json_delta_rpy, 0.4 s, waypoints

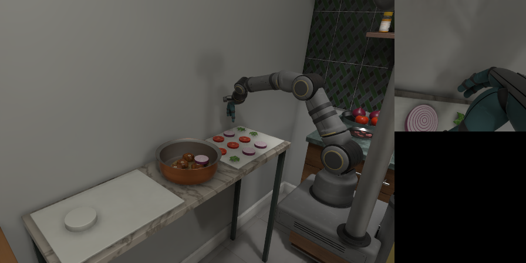R 623 -129 107, 1 0 -100, 79 -61 1, 69, tips 12 -2 105, 18 80 105, 3 80 105. Base. Camera -152 936 586, 63 -67 -40, -72 -69 2

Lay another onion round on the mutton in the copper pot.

{"arm": {"position": {"x": 2.3, "y": 0.1, "z": -85.4}, "grip": 0.86, "thumb": {"thumb_x": 0.1, "thumb_y": 0.0, "thumb_z": 0.0}, "index": {"index_x": -0.2, "index_y": -0.3, "index_z": -0.1}, "middle": {"middle_x": 0.0, "middle_y": 0.2, "middle_z": 0.0}}, "base": {"forward": 0.0, "left": -0.1, "turn_left": 0.0}}
